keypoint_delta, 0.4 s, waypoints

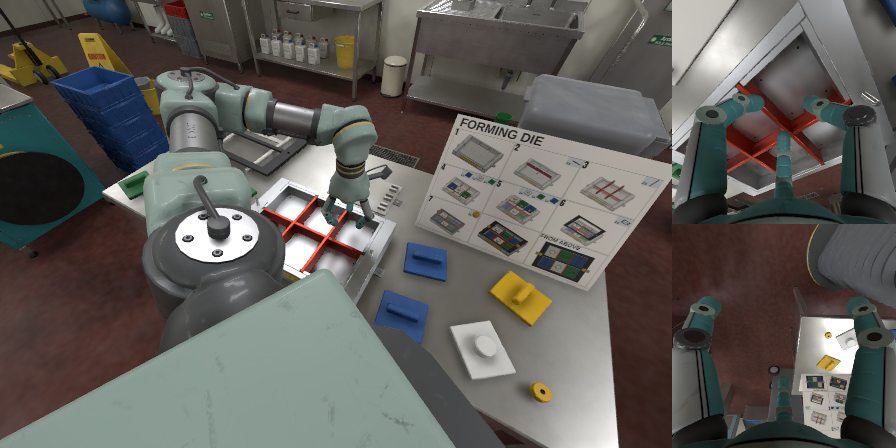R 457 255 -188, 0 100 0, -53 0 85, 142, tips 0 -82 147, 71 41 147, -71 41 147. L 30 506 449, 0 100 0, 78 0 -63, 52, tips 0 33 147, 30 -17 146, -29 -17 146. Base. Head 58 50. Camera 591, 0 76 65, 100 0 0

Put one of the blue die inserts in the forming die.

R502500500 L581500470469500483527500517t500500500i500500500m500501500 B500500500 E500500
